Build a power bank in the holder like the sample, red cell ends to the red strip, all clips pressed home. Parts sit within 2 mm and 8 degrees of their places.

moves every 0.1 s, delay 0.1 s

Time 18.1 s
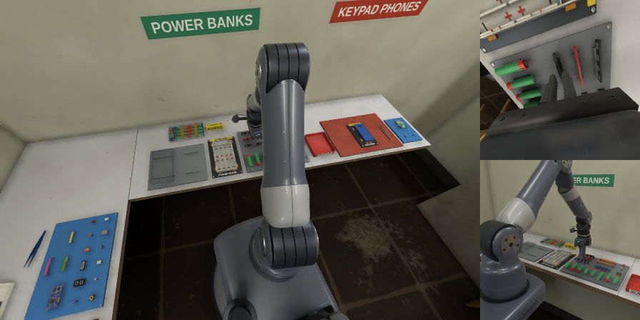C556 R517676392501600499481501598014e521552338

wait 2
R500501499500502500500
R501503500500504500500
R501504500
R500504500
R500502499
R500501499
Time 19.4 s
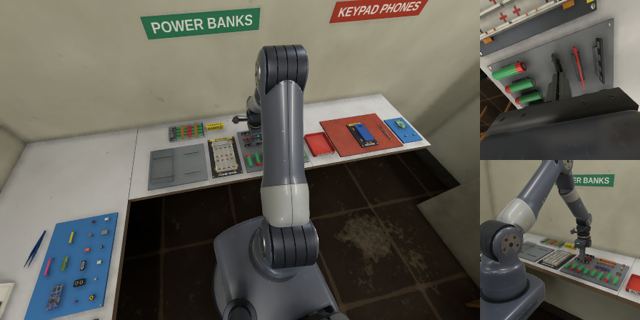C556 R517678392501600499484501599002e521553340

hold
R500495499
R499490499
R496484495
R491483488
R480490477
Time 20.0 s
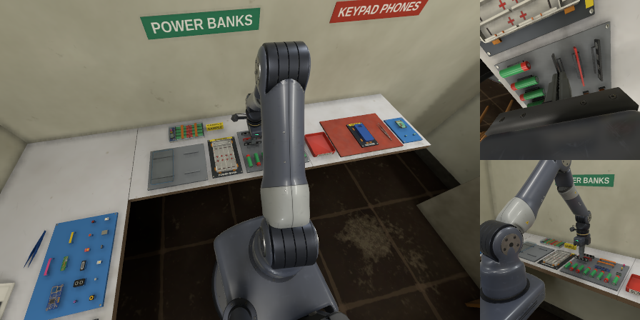C556 R515673390501600499485501599002e520549336

R470496466500499500500
R462499458500498500500
R459499454
R459500453500499501500
R463500457500498501500
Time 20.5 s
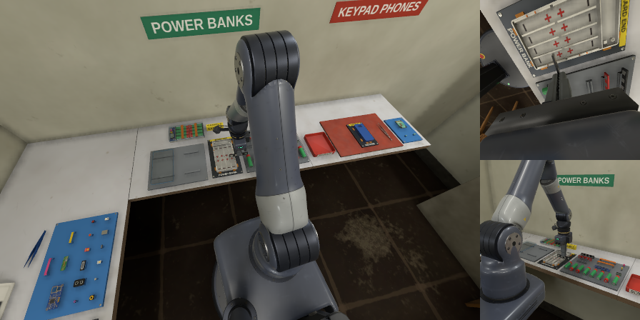C556 R495672368502600500483500598002e508541325

R472501468
R482502479
R491502489499500500500
hold
hold
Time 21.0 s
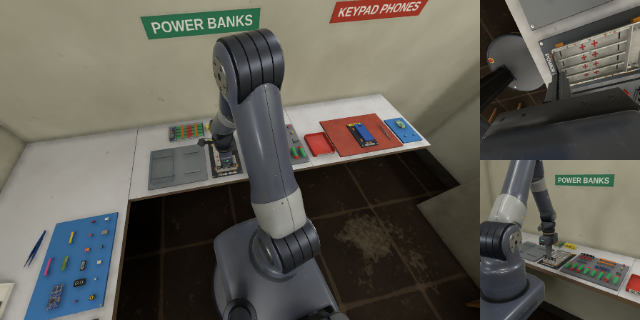C556 R486672358502600500481501598002e503540320

R501500500
hold
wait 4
R501502499
R501505499
R501506499
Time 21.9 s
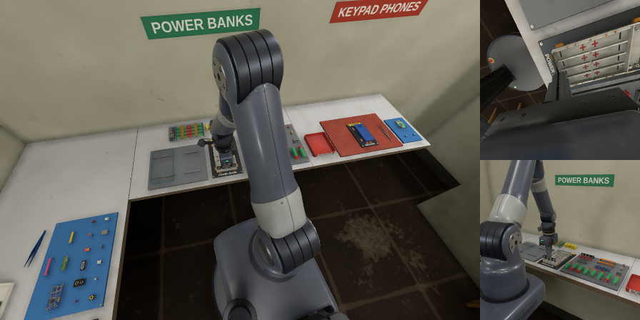C556 R486674358502600499481501598002e502541321

R501505500
R501505500
R501505499
R501504499
R500503499
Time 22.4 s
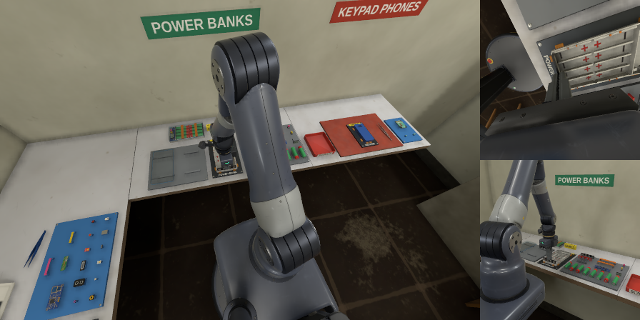C556 R486676358501600500481501598002e502542323

R500503500
R500501501
hold
R501500501
R501501500
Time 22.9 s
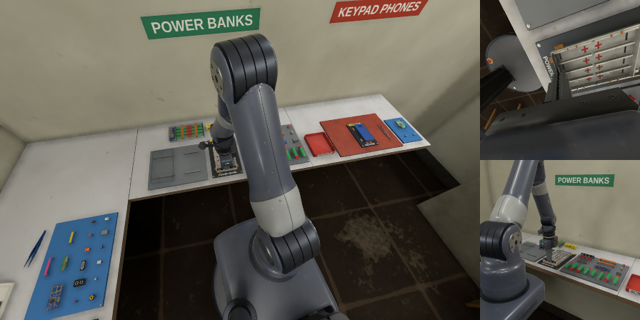C556 R486678358502600499481501598002e501543324

R500502499
R500503499
R500504499
R501504499
hold
hold
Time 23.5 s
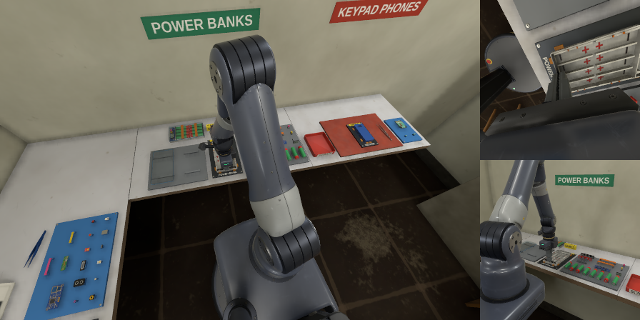C556 R485679358502600500481501598002e501544325

R501502499
R500500499500500500510
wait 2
R501499499
R501498499
R501495500
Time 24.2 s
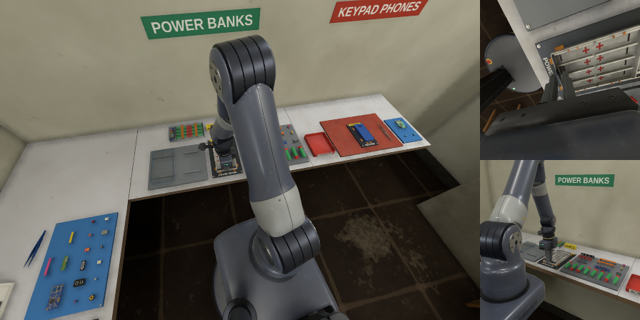C556 R485679358502600500481501598012e501544324

R501491500
R504486504
R508485510
R515490522
R521496533
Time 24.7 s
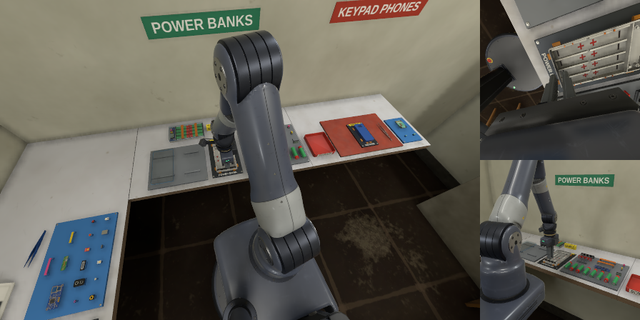C556 R488673362502600500481501598012e505541323

R528499540
R531500544
R532500547
R531500547
R530500544
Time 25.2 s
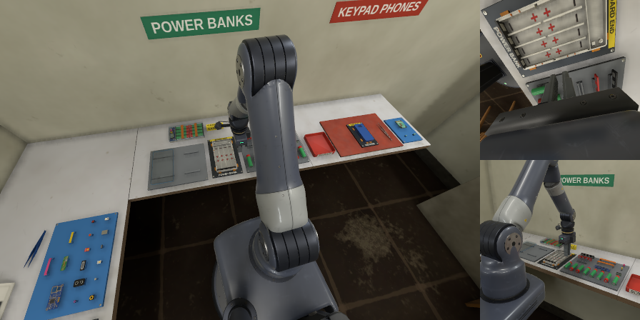C556 R503673385501600499481501598012e514549334

R528501540
R522504531
R514506520
R507505509
R503503503
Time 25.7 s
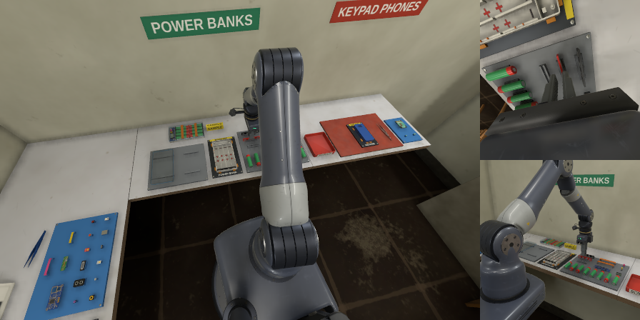C556 R515675402501600499481501598012e520557342

hold
R500500499
hold
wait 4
R500502499500500501500
R500505500500501501500
